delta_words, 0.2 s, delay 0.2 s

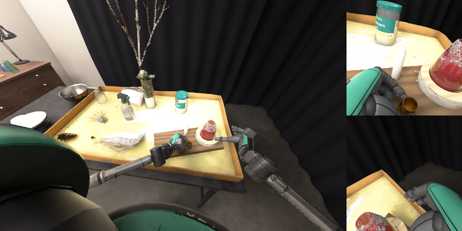R 252 444 333, -44 57 70, 85 0 53, 96, tips 15 -13 123, 21 105 124, 4 106 126, -13 107 122, -28 105 102. L 80 550 340, 75 66 10, 13 1 -99, 11, tips 16 -28 124, 15 -62 125, 6 -45 62, -10 -42 56, -22 -42 51. Base. Head 20 44. Camera 592, 0 70 72, 100 0 0

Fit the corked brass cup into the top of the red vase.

R right 35 up 9 near 3 tipaway 4 ccw 20 tipleft 2t500500501i500500500m500500500r500500500l500500500 L right 0 tipaway 0 close 11t506466486i507533484m500500500r500500501l500500500 B500500500
